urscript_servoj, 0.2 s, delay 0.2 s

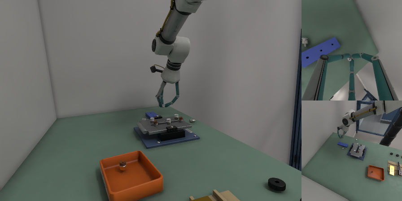R joints 82 -5 117 93 -73 -32 56, 373 -653 926, 4 -51 -86, -89 -41 19, 10, tips 0 -13 198, 7 4 199, -11 7 199. Torso joints 532. Base. Camera 723 139 1111, -34 -92 -19, -93 35 -6
servoj([1.4324, -0.0944, 2.0461, 1.6178, -1.2752, -0.5645, 0.9844])
rq_move(240)
set_thumb([0.000, -0.013, 0.198])
set_index([0.007, 0.004, 0.199])
set_middle([-0.011, 0.007, 0.199])
set_torso([0.532])
set_base([0.000, 0.000, 0.0000])

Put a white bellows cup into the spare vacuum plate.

servoj([1.6399, -0.0246, 2.1139, 1.5717, -1.5609, -0.9866, 1.2837])
rq_move(255)
set_thumb([0.000, -0.011, 0.198])
set_index([0.007, 0.003, 0.199])
set_middle([-0.008, 0.004, 0.198])
set_base([0.000, 0.000, -0.0002])
